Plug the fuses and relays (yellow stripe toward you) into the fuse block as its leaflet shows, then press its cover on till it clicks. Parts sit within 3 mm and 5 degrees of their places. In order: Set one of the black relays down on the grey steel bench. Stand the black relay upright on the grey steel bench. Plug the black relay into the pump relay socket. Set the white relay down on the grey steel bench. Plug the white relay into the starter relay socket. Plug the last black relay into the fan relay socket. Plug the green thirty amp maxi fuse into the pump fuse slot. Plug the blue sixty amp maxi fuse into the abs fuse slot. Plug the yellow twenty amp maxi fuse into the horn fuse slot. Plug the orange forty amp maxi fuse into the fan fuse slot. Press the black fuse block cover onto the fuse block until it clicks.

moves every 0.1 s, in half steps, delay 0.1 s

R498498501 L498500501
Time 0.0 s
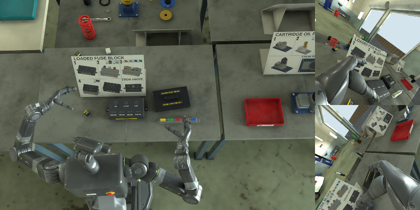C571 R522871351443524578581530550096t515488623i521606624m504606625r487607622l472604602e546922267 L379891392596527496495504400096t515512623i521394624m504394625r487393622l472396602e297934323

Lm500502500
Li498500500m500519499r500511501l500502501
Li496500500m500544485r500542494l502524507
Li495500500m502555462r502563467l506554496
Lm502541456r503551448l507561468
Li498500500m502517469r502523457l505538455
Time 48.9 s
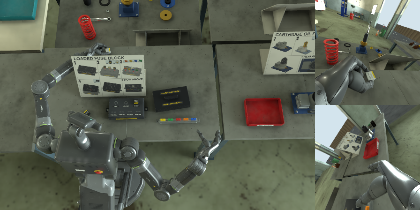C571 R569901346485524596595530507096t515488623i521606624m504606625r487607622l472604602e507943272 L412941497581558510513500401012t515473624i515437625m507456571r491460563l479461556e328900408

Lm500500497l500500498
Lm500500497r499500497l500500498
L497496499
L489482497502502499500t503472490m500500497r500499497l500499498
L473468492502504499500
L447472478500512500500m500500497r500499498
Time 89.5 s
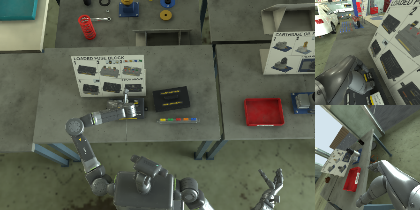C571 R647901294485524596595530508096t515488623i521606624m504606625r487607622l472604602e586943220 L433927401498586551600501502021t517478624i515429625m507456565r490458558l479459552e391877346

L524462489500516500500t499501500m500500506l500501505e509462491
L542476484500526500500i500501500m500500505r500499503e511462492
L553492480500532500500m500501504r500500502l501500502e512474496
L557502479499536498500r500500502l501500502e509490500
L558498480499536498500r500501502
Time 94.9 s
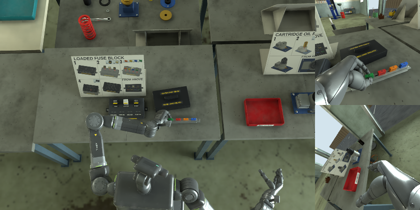C571 R647901294485524596595530508096t515488623i521606624m504606625r487607622l472604602e586943220 L517939376552585501502500400000t516463623i516442624m506457573r490460565l478461559e414883355

Lt500492498i500506498m500500501r500499500l501500500
Lt502483493i503515494m500500497r500499498l500499498
Lt503479491i504519491m500500497r500500497l501500497
Lt503479491i504520491m500500497r500500497l501500498
Lt501480491i501520491m500500497r500500497l501499498
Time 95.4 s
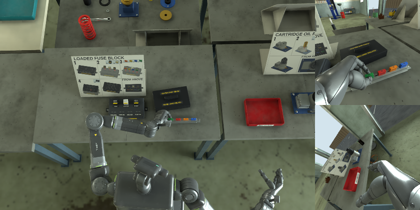C571 R647901294485524596595530508096t515488623i521606624m504606625r487607622l472604602e586943220 L517939376552585501502500400000t516461623i519443624m506457570r490459562l479460556e414883355

Lt501479491l500500498
Lm500500497r500500497l500500498
L499494503m500500497l500500498
L499480503
L499462503t501478490i495519491m500499498r500499498l500499498
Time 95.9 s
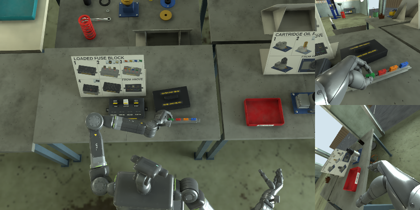C571 R647901294485524596595530508096t515488623i521606624m504606625r487607622l472604602e586943220 L517939376552585501503500400000t518462623i525444624m506457566r490460559l479460553e414883355

L498442501e493464492
L494430501t505478491i497520491m500499498l500499499e492456489
L475426504t509479491i502520491r499499499e471460484
L450432509e449464477
L425458513e427480474
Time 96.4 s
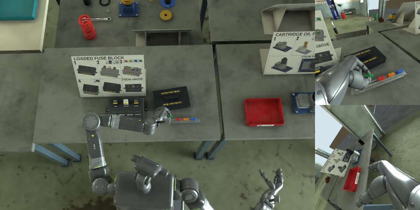C571 R647901294485524596595530508096t515488623i521606624m504606625r487607622l472604602e586943220 L515923377552585501502500400000t513461623i517444624m506455563r490459557l478459551e411874352

L409486517t508478490i503519491r500498499e411502471
L400500520e407516466
L401500519i500521490e413516461
L401502519t507481492i491521489e414514454
L403500518t505484493i493517492
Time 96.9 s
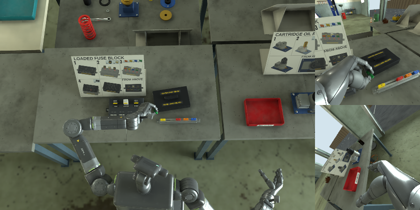C571 R646901294485524596595530508096t515488623i521606624m504606625r487607622l472604602e586943220 L491918381553585501502500400000t512456621i527445624m506455563r490457556l478459551e387875343

L401500519t508482493i501521490
L403502518t507480491
L415508516
L434518513e458516459
L460526510
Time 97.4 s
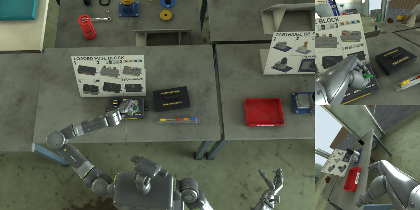C571 R646901294485524596595530508096t515488623i521606624m504606625r487607622l472604602e586943220 L466919386553585501502500400000t508459622i516443624m506456562r490457556l478459551e368881329

L485526506
L496516502
L498506501t508479491i504521490
hold
Lt507480491
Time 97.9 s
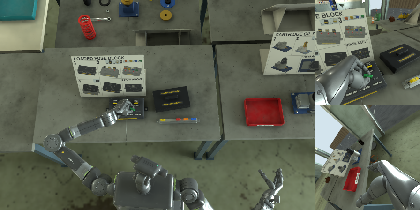C571 R647901294485524596595530508096t515488623i521606624m504606625r487607622l472604602e586943220 L461924387553585501502500400000t508459622i516443624m506456562r490457556l478459551e365883326

L499500503500498500500
L503500501498494496500
L505500502495488496500
L507500501494484494500
L510500501493482492500
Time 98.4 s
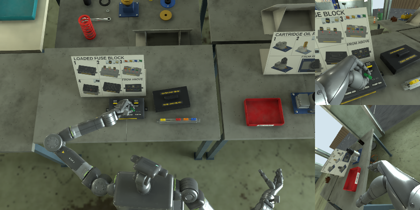C571 R647901294485524596595530508096t515488623i521606624m504606625r487607622l472604602e586943220 L461924387554584502507498400000t505458621i518445624m506456563r490457556l478459551e365883327

L510500501492480493500
L510500501493480495500
L510500501494480494500
L510502501493480492500
L509502500492482493500
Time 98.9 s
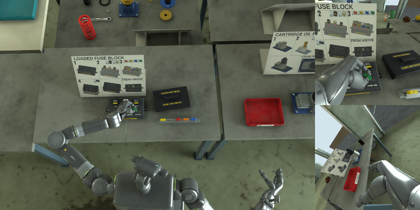C571 R647901294485524596595530508096t515488623i521606624m504606625r487607622l472604602e586943220 L465924387558581508525491404000t504457621i518446624m506456563r490457556l478459551e369883331

L507500501492482493500
L510500501493480492500e517490514
L510502501494482494500
L507508501495486496500
L503516501496492497500
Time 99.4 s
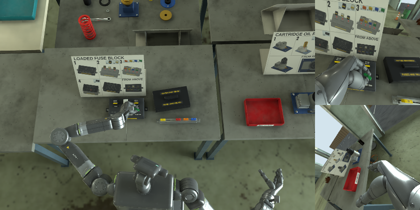C571 R647901294485524596595530508096t515488623i521606624m504606625r487607622l472604602e586943220 L468924387562578513541483410000t504457621i518446624m506456563r490457556l478459551e373881334

L498514501497496499500
Lt511482493i502518492
hold
hold
Lt511485495i502515493
